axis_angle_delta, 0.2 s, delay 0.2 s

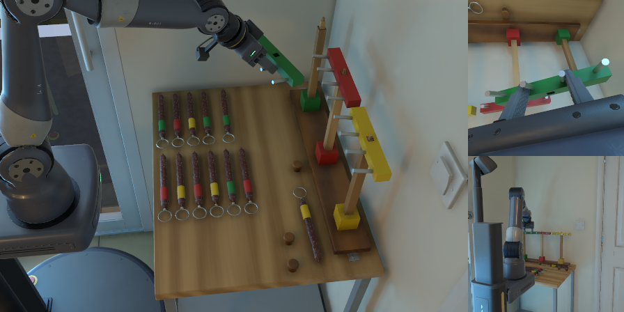R 595 190 331, 58 24 -78, -38 92 0, 57. Base. Camera 412 -746 1078, 8 65 -75, 99 -11 1

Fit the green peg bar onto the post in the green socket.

position: 6.3 7.2 2.2; rotation: 0.01 -0.01 -1.00 14.8; gripper: 4.8
